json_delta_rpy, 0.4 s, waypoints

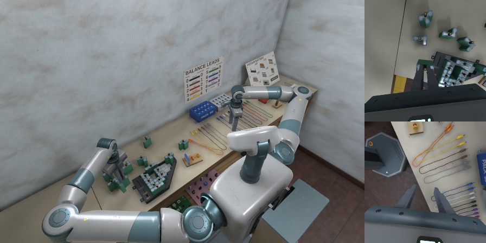R 451 -394 188, 0 0 -100, 87 -50 0, 60. L 558 351 172, 0 0 -100, 41 -91 0, 11. Base. Camera -139 413 1093, 61 -43 -66, -60 -80 -5

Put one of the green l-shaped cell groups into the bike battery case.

{"right": {"position": {"x": 0.7, "y": -0.5, "z": -0.3}}, "left": {"position": {"x": -14.2, "y": -155.3, "z": 15.4}, "rotation": {"roll": 0.0, "pitch": 0.0, "yaw": -5.5}, "grip": 0.00}, "base": {"forward": 0.0, "left": -0.1, "turn_left": 0.0}}
